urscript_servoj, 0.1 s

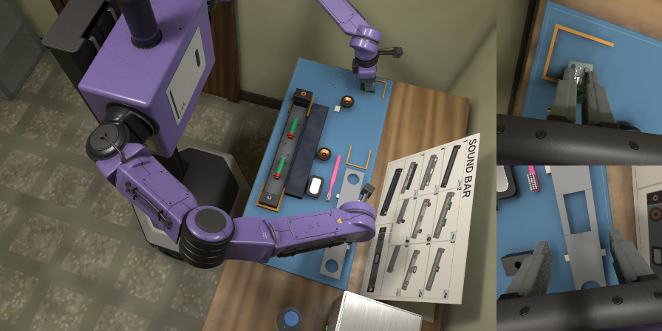R joints 102 31 56 73 106 69 -80, 599 -157 94, 0 28 -96, 100 0 0, 68. L joints 74 61 87 90 50 72 23, 577 357 33, 28 5 -96, 13 -99 -1, 13. Torso joints 702. Base. Camera 486 -544 1160, -16 40 -90, 95 31 -2
servoj([1.7824, 0.5382, 0.9725, 1.2816, 1.8517, 1.1984, -1.4020]) # right
rq_move(71) # right
servoj([1.2948, 1.0664, 1.5234, 1.5788, 0.8704, 1.2614, 0.3930]) # left
rq_move(220) # left
set_torso([0.702])
set_base([0.000, 0.000, 0.0000])

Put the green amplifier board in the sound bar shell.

servoj([1.7830, 0.5391, 0.9724, 1.2831, 1.8513, 1.1976, -1.4013]) # right
servoj([1.3289, 1.0883, 1.5224, 1.6284, 0.8682, 1.2969, 0.3677]) # left
rq_move(254) # left
set_base([0.000, 0.000, -0.0001])
